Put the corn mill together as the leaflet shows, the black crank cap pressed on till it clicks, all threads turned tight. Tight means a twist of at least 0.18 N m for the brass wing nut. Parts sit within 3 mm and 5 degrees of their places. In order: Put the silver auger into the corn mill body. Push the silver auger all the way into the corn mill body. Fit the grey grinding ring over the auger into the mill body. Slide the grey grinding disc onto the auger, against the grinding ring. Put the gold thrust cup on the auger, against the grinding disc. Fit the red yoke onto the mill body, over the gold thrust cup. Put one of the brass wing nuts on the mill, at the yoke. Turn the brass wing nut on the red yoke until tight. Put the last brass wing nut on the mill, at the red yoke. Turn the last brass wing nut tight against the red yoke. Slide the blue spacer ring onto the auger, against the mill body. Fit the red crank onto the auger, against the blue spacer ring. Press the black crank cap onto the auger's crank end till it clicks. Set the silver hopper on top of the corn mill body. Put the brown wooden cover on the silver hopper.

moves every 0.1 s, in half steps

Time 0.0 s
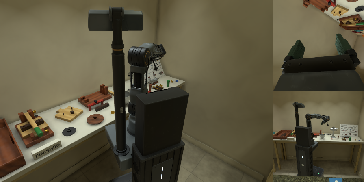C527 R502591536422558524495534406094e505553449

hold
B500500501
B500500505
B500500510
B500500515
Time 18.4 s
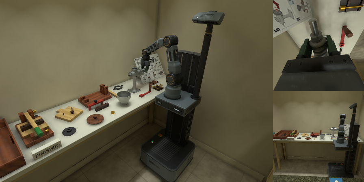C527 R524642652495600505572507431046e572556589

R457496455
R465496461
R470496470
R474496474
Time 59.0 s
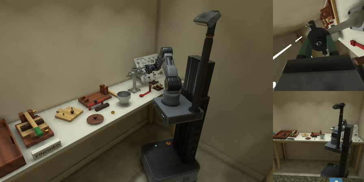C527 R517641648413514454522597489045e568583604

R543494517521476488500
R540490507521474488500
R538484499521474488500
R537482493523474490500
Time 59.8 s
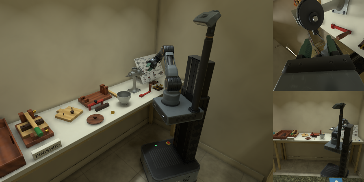C527 R533633644441545433532589532045e570579601

R521474463522470496500
R519474459520470496500
R515474455520470498500
R514476453520470498500
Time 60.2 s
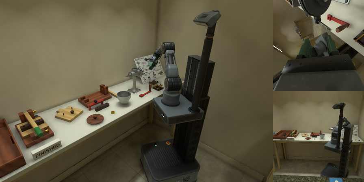C527 R537628634458558431524581553045e569571592

R510476451520470500500
R506476448520470500500
R502478446520470500500
R500480444520470500500
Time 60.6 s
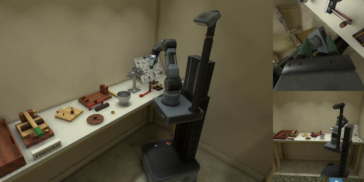C527 R538623622474569433510571570045e568562580

R496482444518470501500
R492482441518470501500
R490484441518470503500
R488486441518468503500
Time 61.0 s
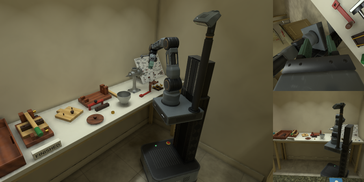C527 R536619609488578439491560579045e569556565

R484488441518468503500
R480490440516468503500
R478494440516468503500
R476496440516468505500
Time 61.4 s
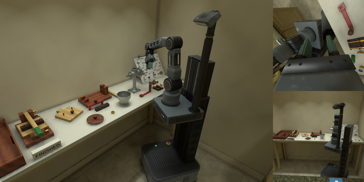C527 R532618596500586449469549582045e571554552

R474496440516468505500
R470498442514468505500
R466502441514468505500
R466504443514468507500
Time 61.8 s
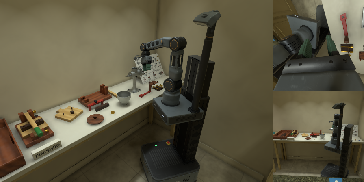C527 R525618582508591460447538576045e576553543

R464506443514468507500
R462510445514468507500
R458512445512468507500
R458512445512468507500
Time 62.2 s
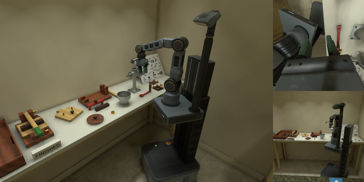C527 R516620570512595473428528563045e580553541

R456516447512468507500
R456518449512468507500
R454520450510468507500
R452522450510466507500
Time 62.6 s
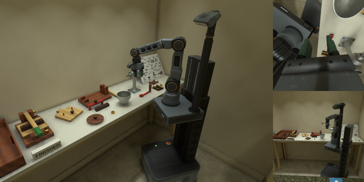C527 R506624558513598485413519545045e578553542

R449524452512466507500
R449526454509468509500
R451528456509468509500
R451530458510466507500
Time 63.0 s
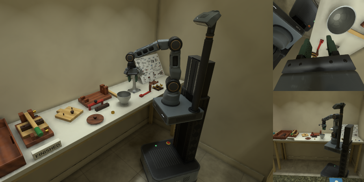C527 R495630548510599496403511522045e571553544

R449532460510466507500
R449534460507466509500
R451534462507466509500
R453534464510466507500
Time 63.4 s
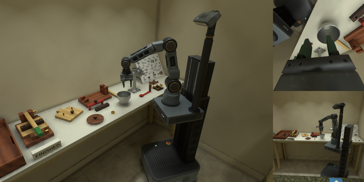C527 R484638540505600505400505496045e560554542

R452536466510466507500
R452538468507466509500
R454538470507466509500
R456540473508466507500
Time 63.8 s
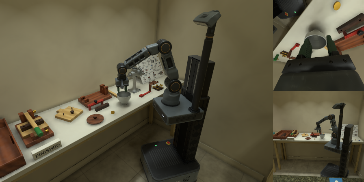C527 R473646533497599512405501470045e550557539

R458540475508466507500
R458540475507466509500
R462540477505466508500
R463542479506466506500
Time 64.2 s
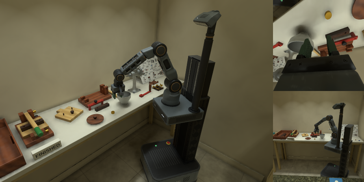C527 R464655527488598516416499446045e541561535

R465542481508466507500
R469540484507466509500
R473540486505466508500
R475540486506466506500
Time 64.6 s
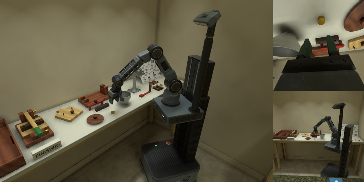C527 R457665524479596517434498425045e534566533

R477540488508466507500
R481540491505466508500
R486536493506468506500
R492532497506470506500
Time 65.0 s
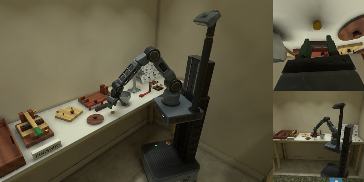C527 R453673522470594515455500411045e529569531

R494526498504476506500
R496520500504482504500
R498512500502490502500
hold
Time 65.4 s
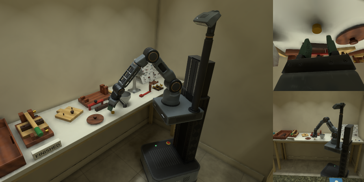C527 R453677521466593513465500406045e528571530

hold
hold
hold
R500514500
R500528500
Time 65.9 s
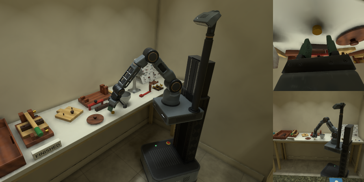C527 R453679522466593513465500406045e527571530

R500534500
R500530500
R500524500
R500516500
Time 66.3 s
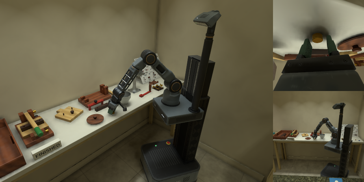C527 R453685522466593513465500406045e523575529

hold
R500502500
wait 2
R500498500500500500460
R500498500500500500460
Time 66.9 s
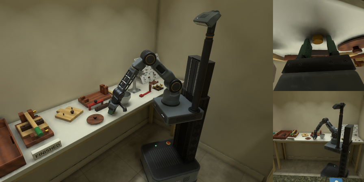C527 R453686522466593513465500406045e523575529

R500500500500500500460
hold
R500500500500500500463
hold
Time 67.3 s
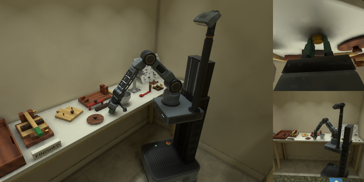C527 R453686522466593513465500406027e523575529

R500496500498500500500
R500482500496502500500
R502464502492506499500
R507448509486512497500
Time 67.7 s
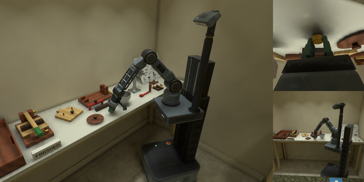C527 R453682522466593510463497407026e525573530

R511436515478518494500
R516424525474522494500
R521416536475522492500
R527414542477522492500
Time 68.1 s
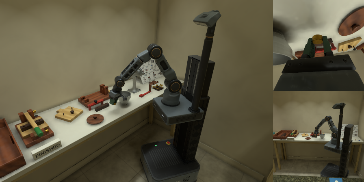C527 R457665527471596498449483416026e536564537

R529414546478520494500
R532418553478518494500
R534420557478518494500
R536424559480518494500
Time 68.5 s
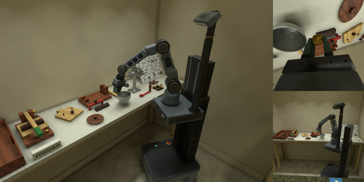C527 R464647538473595486437471428026e550557544

R537426563480518494500
R539430567480518494500
R539434569481518493500
R541438571481518493500
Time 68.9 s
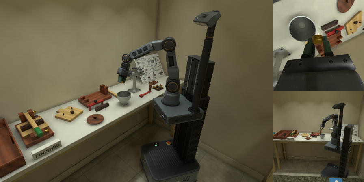C527 R472631552474593474427463442026e562554546

R542442575480516494500
R544446578482516495500
R544450580483518493500
R546458582481518493500
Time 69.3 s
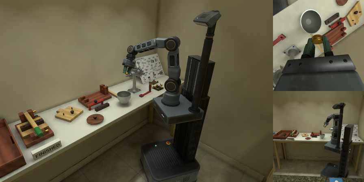C527 R482618569473589464419458458026e568553548

R548464586479518492500
R547470588479518492500
R547476590479520492500
R549484592479520492500
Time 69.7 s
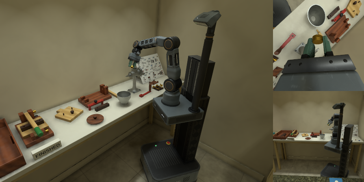C527 R493611588470583453413456477026e566554552

R549492592479518492500
R549500592479520492500
R549508592479520492500
R549518590477520492500
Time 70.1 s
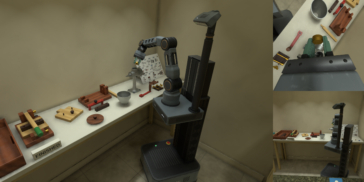C527 R504610608466576445409458497026e563557564

R547526590477522492500
R546534588475522492500
R542540583474522494500
R538548579474522494500
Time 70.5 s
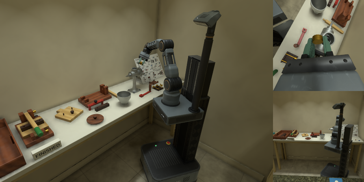C527 R514616627460566437409463520026e562564581

R536554575475522492500
R531560567475522492500
R524562558474522494500
R516560547474524494500
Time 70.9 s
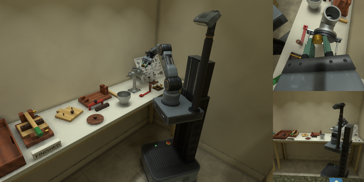C527 R521629642451555432413474541026e563577598

R511556537475524492500
R502550524475522492500
R495544516474522494500
R488534503476522494500
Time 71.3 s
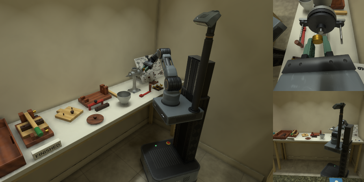C527 R522640649442544431421489560026e565586606

R484522493478520494500
R487510489484514497500
R489502491490508497500
hold
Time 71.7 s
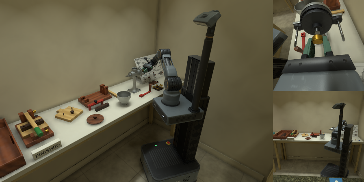C527 R519643647435537433428500569026e564587607

hold
R500500500
hold
hold
R496500494498500502500
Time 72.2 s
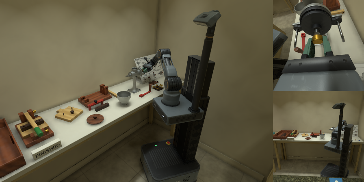C527 R519643647435537433428500569026e564587606

R491502487
R489500487
R491500491
R492500493
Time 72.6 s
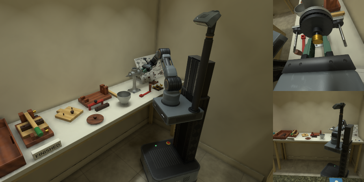C527 R516644644435536433428500569026e563585605

R493500491
R493500491
R494500494
R496498496
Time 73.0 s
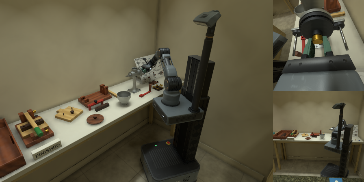C527 R515644643435536433428500569026e563585605

hold
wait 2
R500500500500500502511
hold
hold
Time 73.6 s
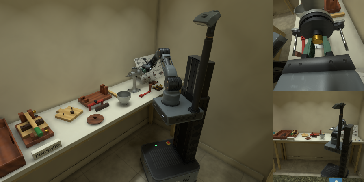C527 R515644643435535433428499569026e563584605

hold
hold
hold
R506500506
